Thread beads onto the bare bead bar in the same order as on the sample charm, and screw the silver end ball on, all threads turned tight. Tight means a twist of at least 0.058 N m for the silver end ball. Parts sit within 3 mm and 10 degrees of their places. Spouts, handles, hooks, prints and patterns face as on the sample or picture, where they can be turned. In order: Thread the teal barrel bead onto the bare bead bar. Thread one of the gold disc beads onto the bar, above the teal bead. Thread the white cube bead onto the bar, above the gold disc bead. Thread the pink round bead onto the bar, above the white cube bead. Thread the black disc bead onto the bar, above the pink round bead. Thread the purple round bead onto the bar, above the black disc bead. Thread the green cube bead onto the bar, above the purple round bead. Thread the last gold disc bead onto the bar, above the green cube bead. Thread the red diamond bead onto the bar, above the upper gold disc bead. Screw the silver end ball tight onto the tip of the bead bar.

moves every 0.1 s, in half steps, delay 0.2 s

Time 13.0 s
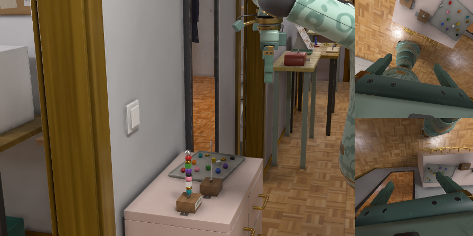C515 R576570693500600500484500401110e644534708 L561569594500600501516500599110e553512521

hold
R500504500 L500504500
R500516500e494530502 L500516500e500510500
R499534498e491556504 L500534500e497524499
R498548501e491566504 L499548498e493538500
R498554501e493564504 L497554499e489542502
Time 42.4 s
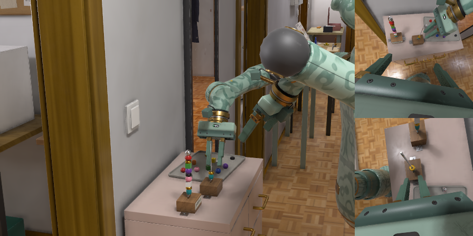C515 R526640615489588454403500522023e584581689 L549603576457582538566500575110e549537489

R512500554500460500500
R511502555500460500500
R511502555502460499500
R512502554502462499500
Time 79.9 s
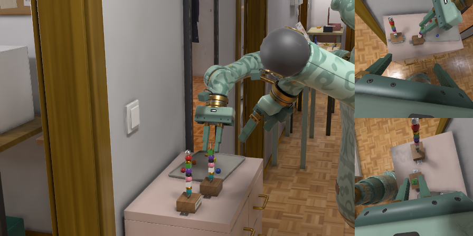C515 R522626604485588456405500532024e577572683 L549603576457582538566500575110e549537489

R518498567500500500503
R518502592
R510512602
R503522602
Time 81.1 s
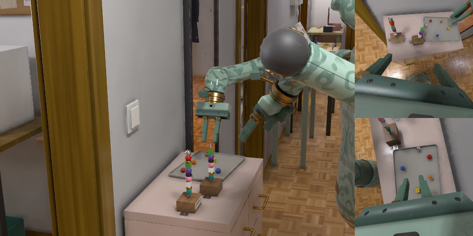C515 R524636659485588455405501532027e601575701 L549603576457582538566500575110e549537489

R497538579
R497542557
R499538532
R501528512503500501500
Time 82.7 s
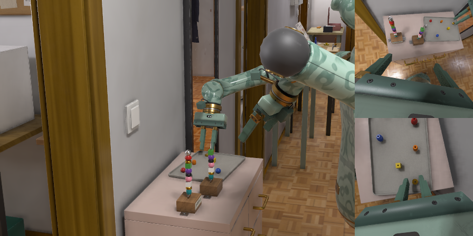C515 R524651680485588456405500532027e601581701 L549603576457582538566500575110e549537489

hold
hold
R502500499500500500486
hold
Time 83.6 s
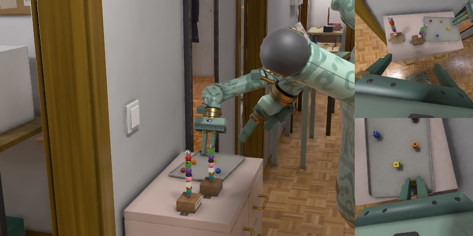C515 R524654680485588456405500532015e600583700 L549603576457582538566500575110e549537489

R502430484
R501414466
R499422441
R499436419
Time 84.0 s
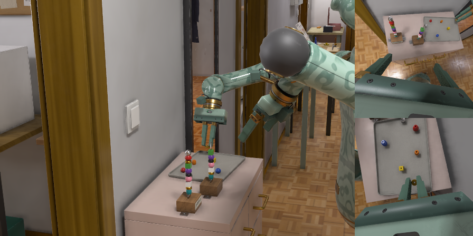C515 R524646679485588456405500532015e602579702 L549603576457582538566500575110e549537489

R498448407e487476494
R499452405
R498454403
R498454403
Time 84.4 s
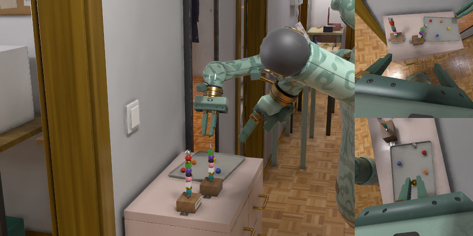C515 R523630661485589456405500532015e602573702 L549603576457582538566500575110e549537489

R499454405
R501454403
R500456402
R498458403
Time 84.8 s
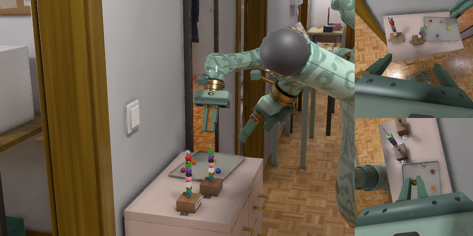C515 R523621640485589456405500532015e596570699 L549603576457582538566500575110e549537489

R498466400e454478463
R498474400e455478461
R500490409
R499504423497500499500
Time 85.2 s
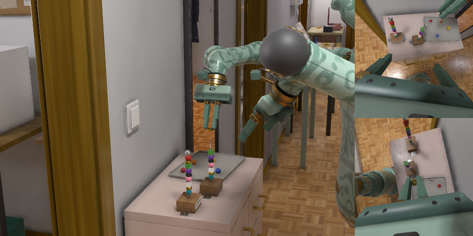C515 R523613621485589456405500532015e586566692 L549603576457582538566500575110e549537489

R500512450
R499514474
R501510490
hold
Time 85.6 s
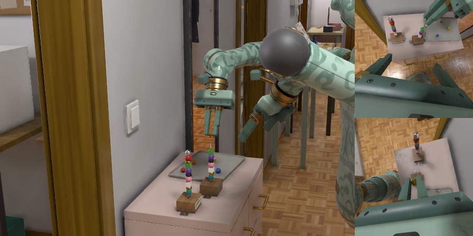C515 R522613605486589456405501532015e578565684 L548603576457582538566500575110e549537489

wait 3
R501500502
R500504500
R500508500
R500510500
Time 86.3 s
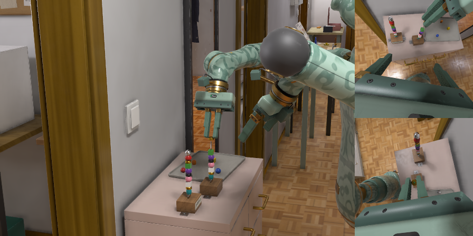C515 R522615604486588455405501532015e577566683 L549603576457582538566500575110e549537489

R500510500
R502506499
R502502499
hold
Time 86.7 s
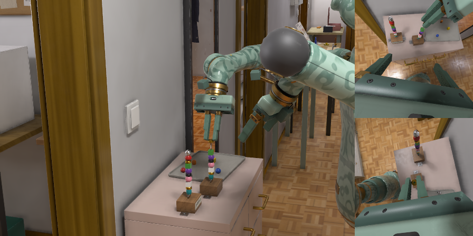C515 R522617604486588455405501532015e577567683 L549603576457582538566500575110e549537489

hold
R501512502
R501522502
R502524499
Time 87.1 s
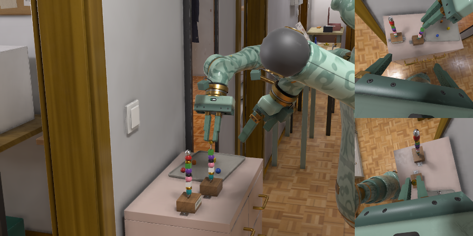C515 R522618604486588455405501532015e577567683 L549603576457582538566500575110e549537489

R502518499501500502511
R502510499
R500502500500500500500
hold
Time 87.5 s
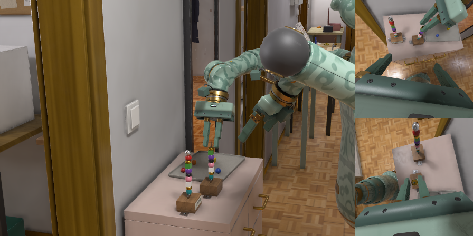C515 R522622604485588456405500532021e577569683 L548603576457582538566500575110e549537489

R502498503
R508496516
R512496536
R507502560500504500500
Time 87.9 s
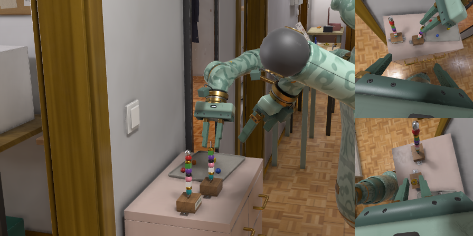C515 R522623605485588456405500532026e577570683 L548603576457582538566500575110e549537489

R496512580500510500500
R475526582500514500500
R455540573500516500500
R444548568500516500500
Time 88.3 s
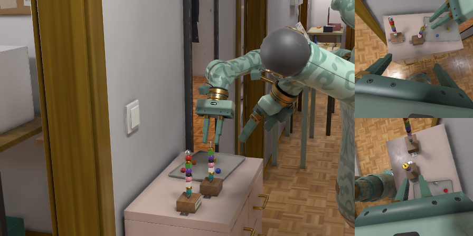C515 R523623616484588456406500535026e584570690 L549603576457582538566500575110e549537489

R443550567500518500500
R445550565501518502500
R447552562503518501500
R457554548501514502500
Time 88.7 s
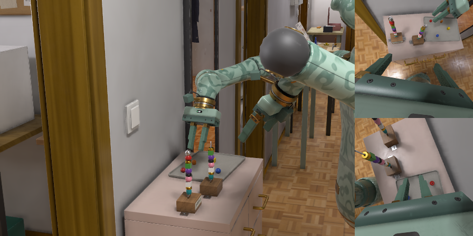C515 R510634633478588458412501548026e585575691 L548603576457582538566500575110e549537489

R471552532500508500500
R484540516
R495524503501502502500
R500510500
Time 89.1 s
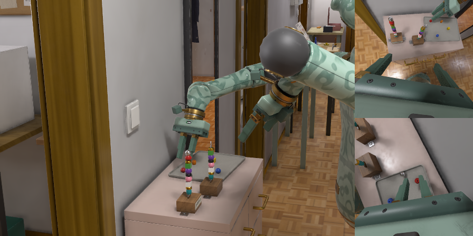C515 R502646643475588460416501555026e583581688 L549603576457582538566500575110e549537489

hold
hold
R502500499
R502502499
R498514501
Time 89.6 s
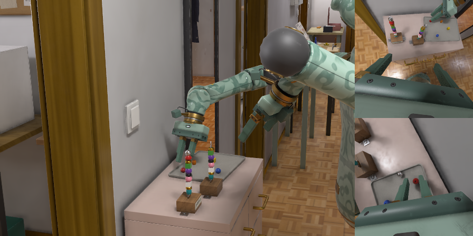C515 R502648643474588461417500555026e583583688 L549603576457582538566500575110e549537489

R497526502
R498526501
R500520500
R502512499
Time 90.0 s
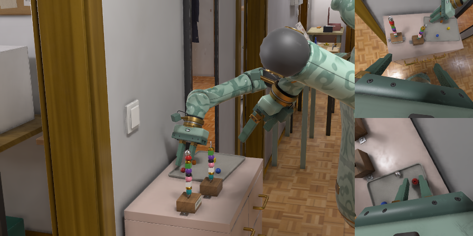C515 R502652643474588461417500555026e582585687 L549603576457582538566500575110e549537489

hold
hold
R500498500500500500488
hold
hold
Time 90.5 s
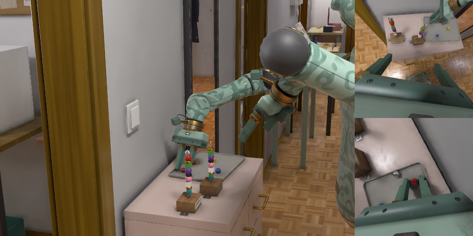C515 R502654643474588461417500555026e582587686 L549603576457582538566500575110e549537489

hold
R503496501500500500495
R503480501
R502460499
R503434491500494500500
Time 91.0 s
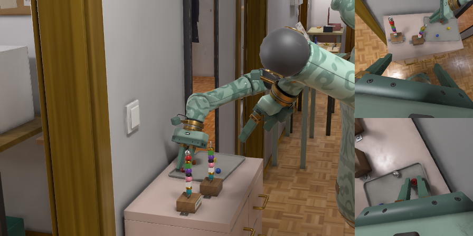C515 R502654643474588461417500555017e582586686 L549603576457582538566500575110e549537489

R509414482500490500500
R520410465500488500500
R528416452500486500500
R532422443499486498500e497454499
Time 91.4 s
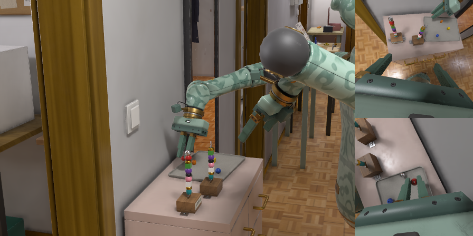C515 R502641641475588460415500552017e583580688 L548603576457582538566500575110e549537489

R534426436499486498500
R537430432500486500500
R537434430500488500500
R539444426499488498500
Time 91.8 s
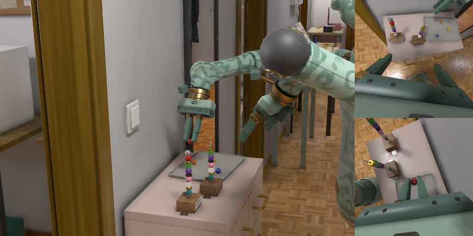C515 R509624630480588458410500544017e583570689 L549603576457582538566500575110e549537489

R542458422499486498500
R541482427500490500500
R534502439500494500500
R523512458
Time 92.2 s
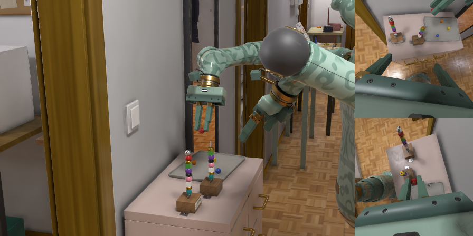C515 R517612614484588456406500535017e580565686 L549603576457582538566500575110e549537489

R510514479
R504510492
R502502499500498500500
hold
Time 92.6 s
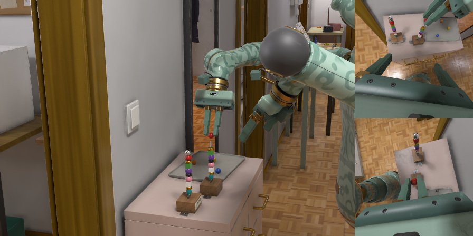C515 R522614604485589456405500532017e578565683 L549603576457582538566500575110e549537489

hold
hold
R500502500
R500504500
R500506500
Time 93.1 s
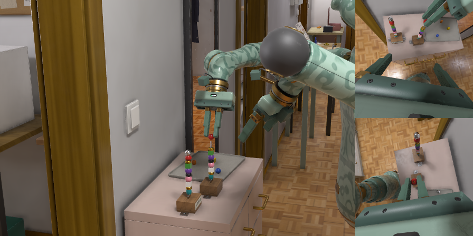C515 R522614604486589456405500532017e578565683 L549603576457582538566500575110e549537489

R502508499
R503510501
R501510502
hold
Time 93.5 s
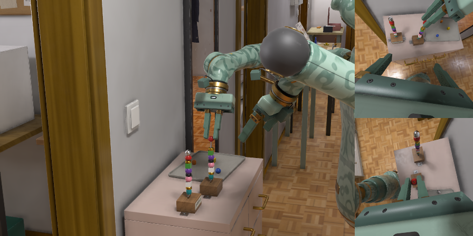C515 R522616604486589456405500531017e577566683 L549603576457582538566500575110e549537489

hold
hold
R502506499
R502514499
R502516499
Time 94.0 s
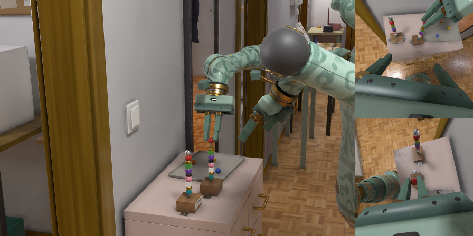C515 R522617604486589456405500532017e578567683 L549603576457582538566500575110e549537489

R502512499500500500511
hold
hold
hold
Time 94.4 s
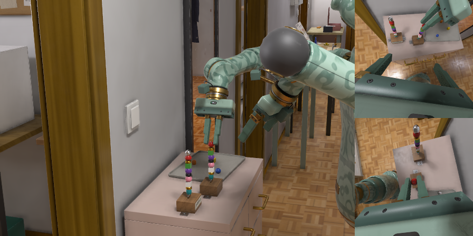C515 R522620604486589456405500531023e577568683 L549603576457582538566500575110e549537489

R502498503
R506496516
R511496534
R509504557508502497497
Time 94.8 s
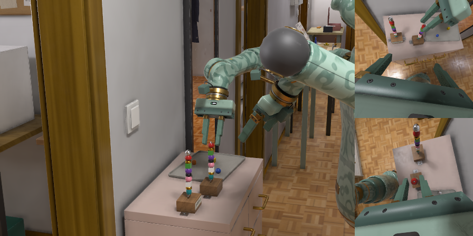C515 R523620605486589456405500531028e578568684 L548603576457582538566500575110e549537489

R502516571517506493500
R481534565523508492500
R465548552528508488500
R457556543531508489500
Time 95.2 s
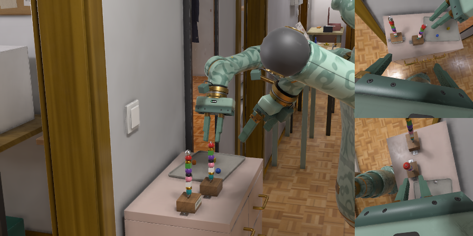C515 R523623617487592463406501534025e582567688 L549603576457582538566500575110e549537489

R454558540531508489500
R458560538530508487500
R461560535530508487500
R470558527525506491500
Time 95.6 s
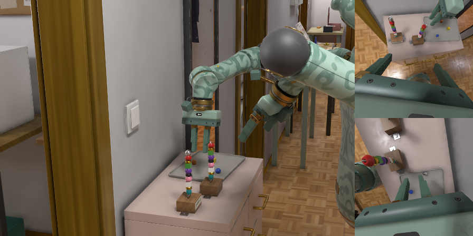C515 R514635627494599484408501540025e575567680 L549603576457582538566500575110e549537489

R479552519516504494500
R489542509
R497526502503500501500
R500512500
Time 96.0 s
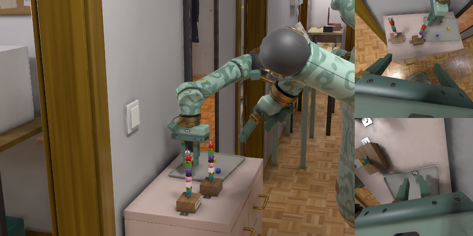C515 R508647632501600499410501543025e567570669 L548603576457582538566500575110e549537489

hold
hold
R502500499
hold
hold
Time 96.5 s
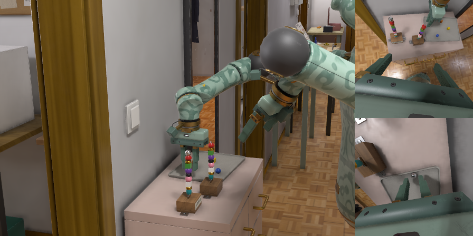C515 R508649632501600500410501543025e567572668 L549603576457582538566500575110e549537489

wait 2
R502512499
R502526499
R502528499
R502522499
